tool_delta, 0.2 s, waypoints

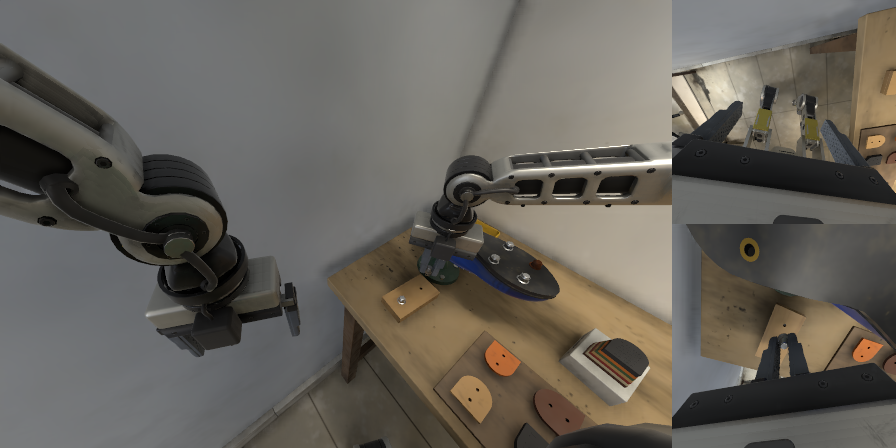R 196 394 300, 0 100 0, 93 0 -37, 13. L -115 310 128, 0 100 0, 98 0 21, 110. Base. Camera 492, 0 67 74, 100 0 0

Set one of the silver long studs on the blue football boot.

R510500442499500487487 B500500500
